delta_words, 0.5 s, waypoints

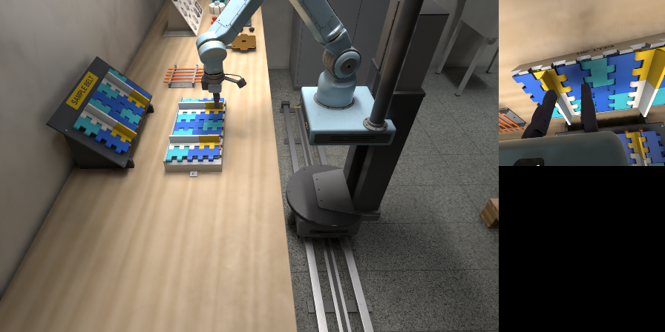R -117 619 983, 1 100 0, 2 -1 -100, 39. Base. Camera 738, -1 68 73, 100 1 0

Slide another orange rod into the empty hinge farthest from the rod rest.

R left 52 away 194 tipaway 0 B500500500
